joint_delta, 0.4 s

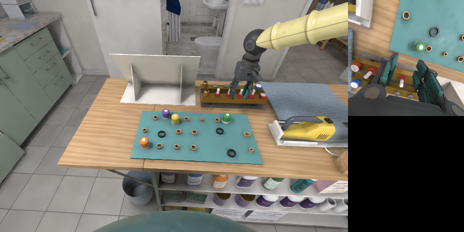R joints 139 40 26 105 -58 -59 41, 727 -324 144, 1 -1 -100, 8 100 0, 47. Torso joints 653. Base. Camera 131 -4 623, 70 -3 -72, -4 -100 0

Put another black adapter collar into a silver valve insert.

R532482490618475550604500
